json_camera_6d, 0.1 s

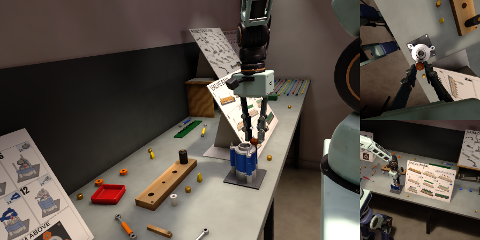R 219 43 694, 12 95 30, -75 -11 65, 25. Base. Camera 411, -12 -94 -31
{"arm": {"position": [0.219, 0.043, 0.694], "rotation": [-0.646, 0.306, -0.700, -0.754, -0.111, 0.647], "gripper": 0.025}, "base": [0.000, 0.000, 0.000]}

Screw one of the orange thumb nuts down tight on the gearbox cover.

{"arm": {"position": [0.219, 0.043, 0.694], "rotation": [-0.672, 0.301, -0.677, -0.731, -0.122, 0.671], "gripper": 0.009}, "base": [0.000, 0.000, 0.000]}
